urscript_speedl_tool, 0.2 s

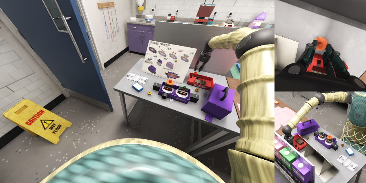R 591 493 775, -1 100 -1, 90 0 -43, 28. Base. Camera 1363, 0 72 69, 100 0 0

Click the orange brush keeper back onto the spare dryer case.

speedl(in_tool([0.006, -0.001, 0.104, 0.00, 0.00, 0.00]), a=5)
rq_move(173)
set_base([0.000, 0.000, 0.00])
